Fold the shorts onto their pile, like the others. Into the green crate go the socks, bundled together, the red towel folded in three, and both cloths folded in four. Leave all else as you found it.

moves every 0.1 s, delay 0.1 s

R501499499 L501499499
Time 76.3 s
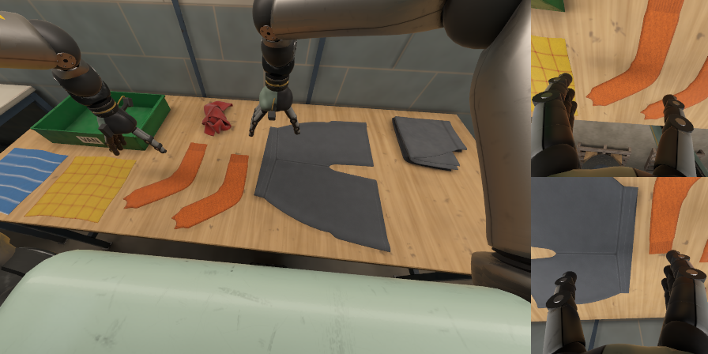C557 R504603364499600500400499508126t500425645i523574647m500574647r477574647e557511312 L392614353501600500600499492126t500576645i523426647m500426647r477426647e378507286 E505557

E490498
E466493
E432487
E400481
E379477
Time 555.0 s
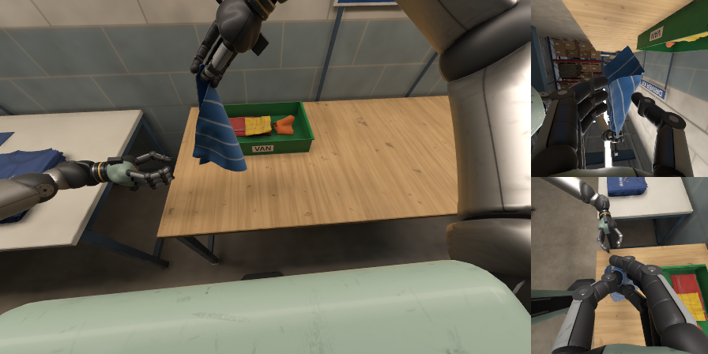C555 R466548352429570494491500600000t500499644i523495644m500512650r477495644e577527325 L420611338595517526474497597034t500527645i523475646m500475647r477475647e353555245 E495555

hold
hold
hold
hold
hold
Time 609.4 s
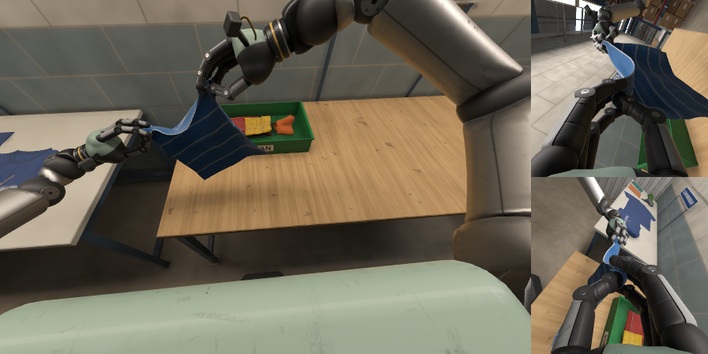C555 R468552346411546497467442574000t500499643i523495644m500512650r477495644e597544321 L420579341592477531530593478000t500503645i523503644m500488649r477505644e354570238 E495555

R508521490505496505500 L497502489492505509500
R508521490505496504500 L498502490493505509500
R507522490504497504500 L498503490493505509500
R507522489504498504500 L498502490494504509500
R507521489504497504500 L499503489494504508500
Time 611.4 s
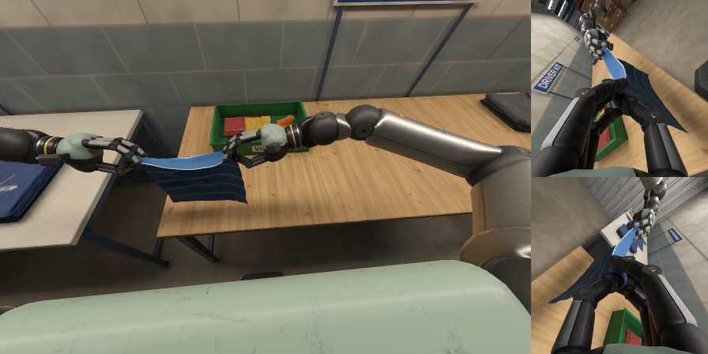C555 R476586330404528491472420553000t500499643i523495644m500512650r477495644e615572306 L417586325596527508482580443000t500503645i523503644m500488649r477505644e353556238 E495555

hold
hold
hold
hold
hold
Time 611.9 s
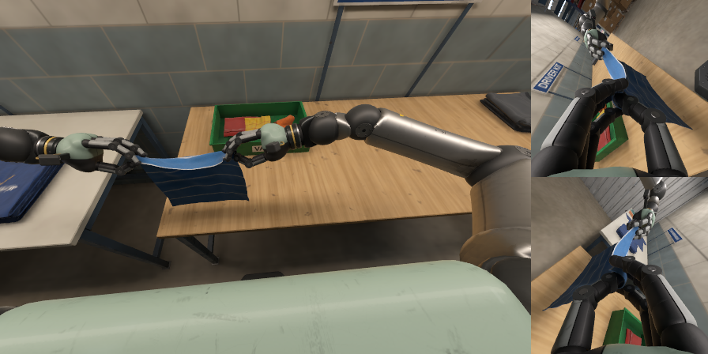C555 R476586330404528491472420553000t500499643i523495644m500512650r477495644e615572306 L417586325596527508482580443000t500503645i523503644m500488649r477505644e352556238 E495555

hold
hold
hold
hold
hold
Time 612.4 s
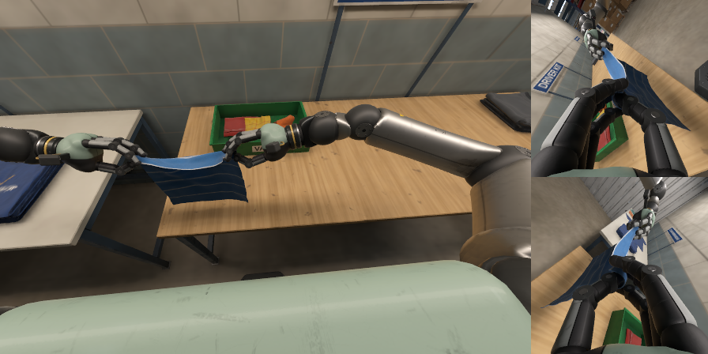C555 R476586330404528491472420553000t500499643i523495644m500512650r477495644e615572306 L417586325596527508482580443000t500503645i523503644m500488649r477505644e352556238 E495555

hold
hold
hold
hold
hold
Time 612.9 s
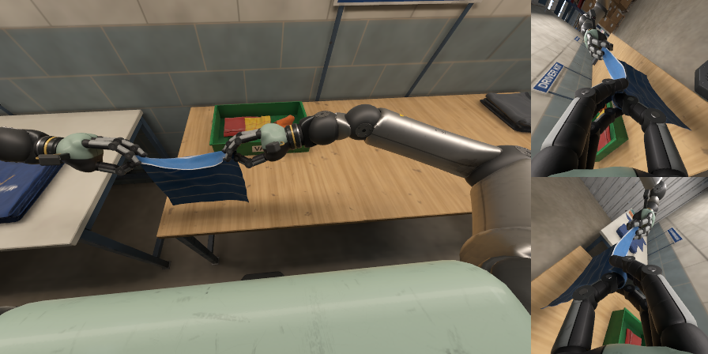C555 R476586330404528491472420553000t500499643i523495644m500512650r477495644e615572306 L417586325596527508482580443000t500503645i523503644m500488649r477505644e352556238 E495555

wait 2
R501503496 L502502496
R502507493 L502507493
R503512491499500500500 L502512490499499500500
R503516490 L501516489498499500500
R502519491499501500500 L501520491
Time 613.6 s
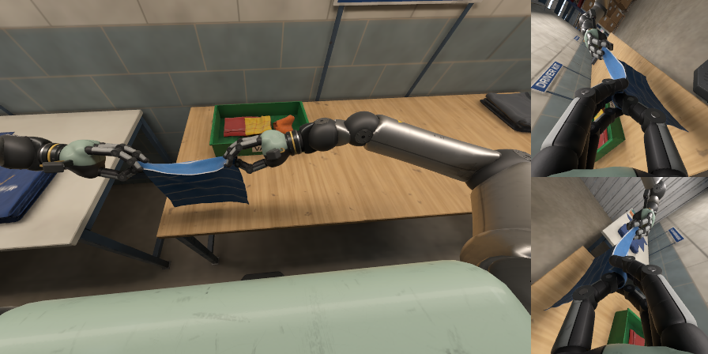C555 R476590328404528491472421554000t500499643i523495644m500512650r477495644e616573305 L417590323596527508482580442000t500503645i523503644m500488649r477505644e352555235 E495555

R502521495 L501521495499500500500
R502521501499500501500e499506498 L501520500
R501521505 L501520504
R500519509500500500500 L501520508
R500518510500500499500 L501518510
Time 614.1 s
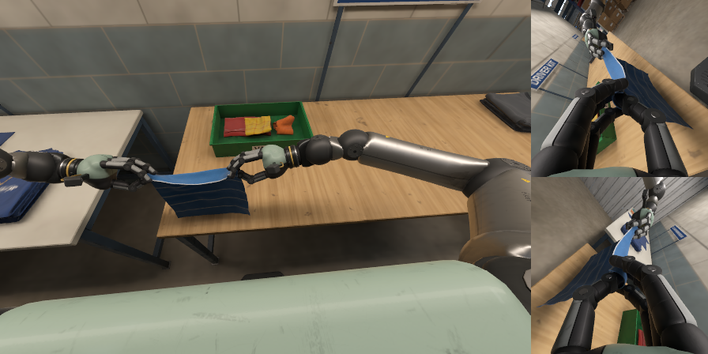C555 R476602328404527491473421556000t500499643i523495644m500512650r477495644e616577303 L417602323596527508483579441000t500503645i523503644m500488649r477505644e353558237 E495555

R500516513 L500515513500500501500
R500513516500500499500 L500513515500500502500
R500511517501500498500 L500511517500500502500
R499511518 L500511517500500502500
R499511518500501499500 L500511517500500502500
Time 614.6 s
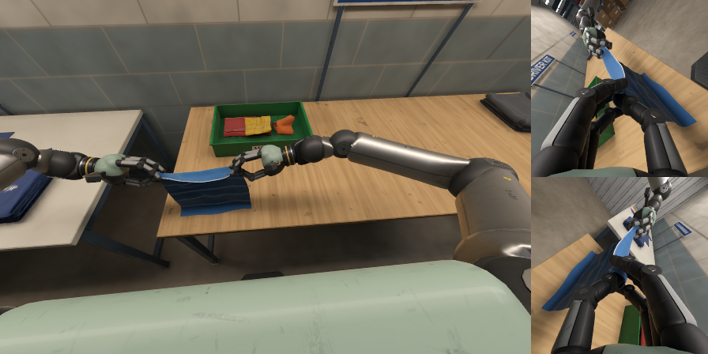C555 R476611336405529491471422555000t500499643i523495644m500512650r477495644e612580305 L416611331595529508481579441000t500503645i523503644m500488649r477505644e355566247 E495555

R499512517500501498500 L500511517500500502500
R500512516 L500512516500500502500
R500513516501500499500 L500513516500500502500
R500514516500500499500 L500513516
R500513516500500499500 L500513515500500502500
